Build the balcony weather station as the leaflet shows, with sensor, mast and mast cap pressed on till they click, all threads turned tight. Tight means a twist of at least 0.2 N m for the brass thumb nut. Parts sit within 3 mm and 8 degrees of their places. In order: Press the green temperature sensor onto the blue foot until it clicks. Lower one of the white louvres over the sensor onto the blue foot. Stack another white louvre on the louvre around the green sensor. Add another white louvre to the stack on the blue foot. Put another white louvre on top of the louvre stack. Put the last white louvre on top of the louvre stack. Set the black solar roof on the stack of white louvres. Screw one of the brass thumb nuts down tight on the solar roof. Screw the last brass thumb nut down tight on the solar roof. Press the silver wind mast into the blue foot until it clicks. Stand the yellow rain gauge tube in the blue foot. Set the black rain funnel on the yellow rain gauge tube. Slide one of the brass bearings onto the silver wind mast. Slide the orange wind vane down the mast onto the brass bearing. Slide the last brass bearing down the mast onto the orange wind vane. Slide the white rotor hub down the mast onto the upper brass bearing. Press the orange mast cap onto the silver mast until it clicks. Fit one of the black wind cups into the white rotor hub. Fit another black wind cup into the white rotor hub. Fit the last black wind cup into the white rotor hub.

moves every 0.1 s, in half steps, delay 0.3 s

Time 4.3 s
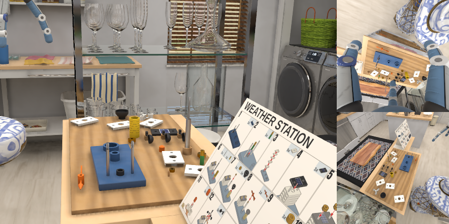C515 R413519473500600501490499599142t500418647i571541647m429541647e339464509

B509494510
B509494510
B509495510
B509495510
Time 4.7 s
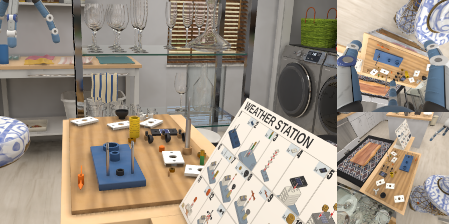C515 R417519474500600501487499599142t500418647i571541647m429541647e342464507

B509495510
B509494510
B509494510
B509495510
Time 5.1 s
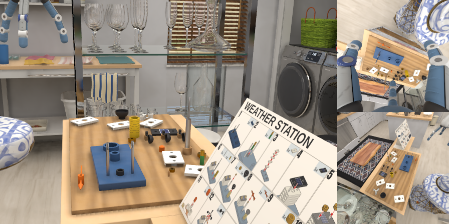C515 R422519474500600501484499599142t500418647i571541647m429541647e347464506

B509495510
B508495509
B508495508
B507496508
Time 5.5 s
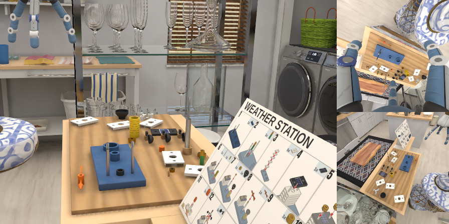C515 R428519475500600501481499598142t500418647i571541647m429541647e351464504

B506496507
B506497506
B505497506
B504497505
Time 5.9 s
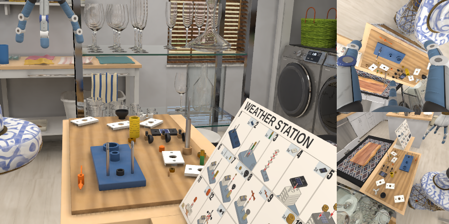C515 R432519476500600501479499598142t500418647i571541647m429541647e355464503

B503498504
B503499502
B502499501
hold
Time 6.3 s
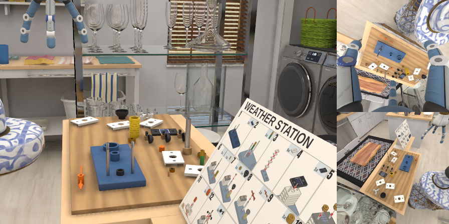C515 R435519476500600501477499597142t500418647i571541647m429541647e357464502

B500500501
hold
B502499502
B503498503
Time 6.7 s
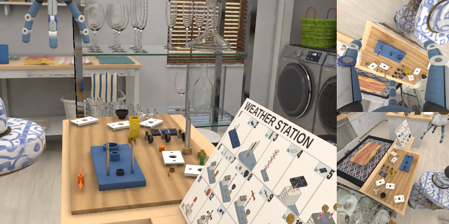C515 R436519476500600501477499597142t500418647i571541647m429541647e358464502

B503498504
B503498504
B504498504
B504497504
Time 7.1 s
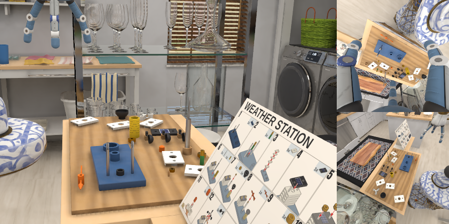C515 R437519477500600501476499597142t500418647i571541647m429541647e359464502

B504497505
B504497505
B505498505
B504498504
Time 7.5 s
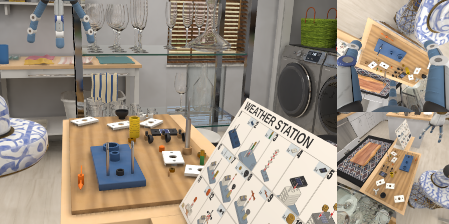C515 R439519477500600501475499597142t500418647i571541647m429541647e361464501

B503498504
B503498503
B502499502
hold
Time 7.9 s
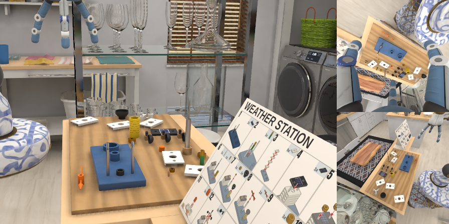C515 R441519478500600501473499596142t500418647i571541647m429541647e363464500

B501500501
hold
hold
hold
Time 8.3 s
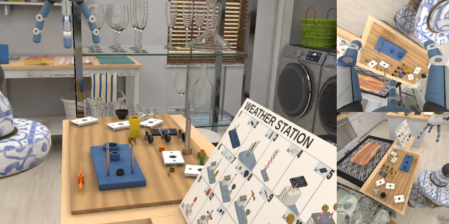C515 R442519478500600501473499596142t500418647i571541647m429541647e364464500

hold
hold
R515492504500504500500
R532490512500510500500t500503500i498499500m502499500
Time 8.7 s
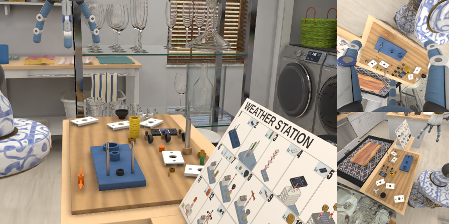C515 R442519478500600501473499596142t500418647i571541647m429541647e364464500

R564510522500520500500t500508500i493496500m507496500
R588534529500528500500t500512500i490494500m510494500
R603554533500532500500t500510500i491495500m509495500
R607566536499534498500t500508500i491495500m509495500
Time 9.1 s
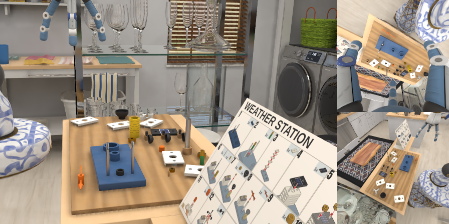C515 R447518480500600501478499598142t500420647i569540647m431540647e367464501

R606572534501532497500t500506500i491495500m509495500
R603574533501532497500t500505500i491495500m509495500
R603578533501532497500t500506500i491495500m509495500
R601578535501532497500t500507500i491495500m509495500
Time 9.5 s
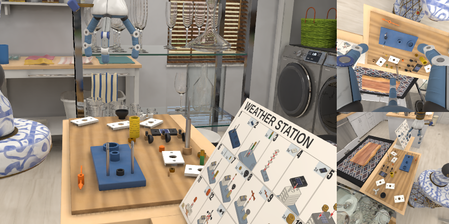C515 R469531487498600500502500600117t500433647i557533647m443533647e387465506

R600580533499532496500t500507500i491494500m509494500
R599582531499532496500t500508500i491494500m509494500
R598584532501530497500t500508500i490494500m510494500
R595586532501528497500t500508500i490494500m510494500
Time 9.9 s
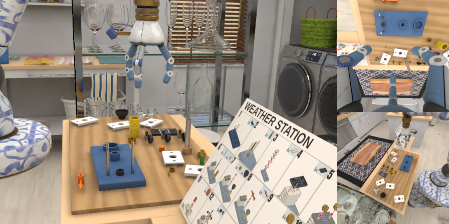C515 R491547494498600501526500597095t500441647i546527647m454527647e410472511

R594590530499530496500t500508500i489494500m511494500
R591590530499528496500t500510500i489494500m511494500
R585592529501526497500t500512499i488494499m512494499
R575590524501524497500t500512499i490494499m510494499
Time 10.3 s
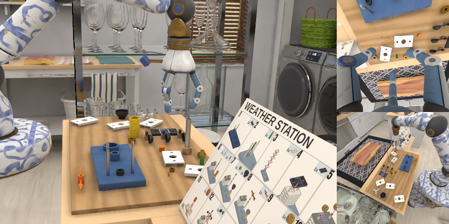C515 R511566501498600501546500589071t500451647i535520647m465520647e430486515

R552576515501516497500t500512500i495497500m505497500
R531560510499510496500t500512500i496498500m504498500
R515540504t500508500i499500500m501500500
R506522501t500507497i487493495m513493495
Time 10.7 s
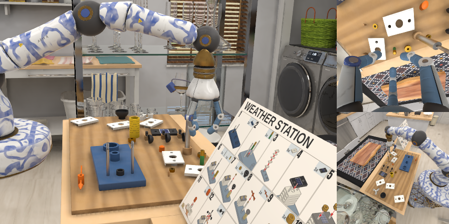C515 R528585507498600500562501578042t500465646i522513646m478513646e447507516

R500510500t500501500i499499500m501499500
R500504500t500504499i495497498m505497498
Rt500513496i487492493m513492493
Rt500501501i504502501m496502501
